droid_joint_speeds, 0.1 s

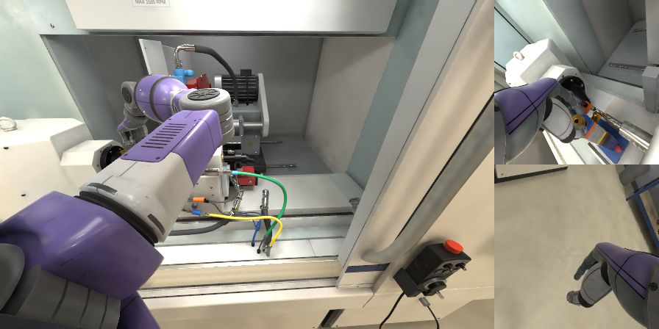R joints -26 11 12 85 -5 -51 33, 60 -372 640, -48 4 -88, 68 -62 -39, 13, tips 14 27 125, 15 67 125, 6 44 74, -10 40 66. L joints 107 17 87 78 -106 -56 11, 280 704 1187, 0 -1 -100, 24 -97 1, 20, tips 16 -29 124, 24 -62 125, 6 -65 125, -10 -41 65. Torso joints 541. Base. Head 37 31. Camera 74 54 1458, 68 52 -52, 60 -80 0

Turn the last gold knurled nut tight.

[0.00, 0.00, 0.00, 0.00, 0.00, 0.00, 0.00, 0.86, 0.000, 0.000, 0.000, 0.000, 0.000, 0.000, 0.000, 0.000, 0.000, 0.000, 0.000, 0.000, 0.76, 0.20, 0.43, 0.35, 0.89, 0.28, -2.83, 0.96, 0.000, 0.000, 0.000, 0.000, 0.000, 0.000, 0.000, 0.000, 0.000, 0.000, 0.000, 0.000, 0.000, 0.000, 0.000, 0.00, 0.00, 0.00]
